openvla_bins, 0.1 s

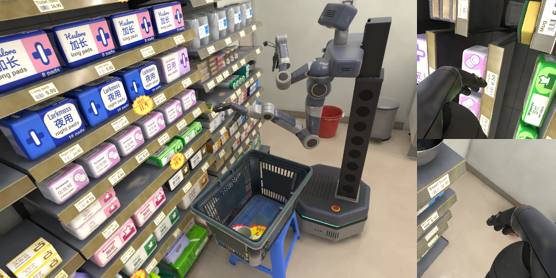R 480 -514 1822, -9 87 49, 35 -43 83, 96, tips 15 -12 123, 21 106 124, 4 106 125, -13 107 122, -28 104 102. L 72 -106 1316, -80 58 13, 54 80 -26, 96, tips 15 12 123, 21 -104 125, 4 -106 125, -12 -107 122, -28 -104 102. Camera 1508, -14 -85 -51

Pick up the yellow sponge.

128 128 128 128 128 128 255 128 128 128 128 128 128 128 128 128 128 128 128 128 128 128 128 121 140 118 138 132 255 128 128 128 128 128 128 128 128 128 128 128 128 128 128 128
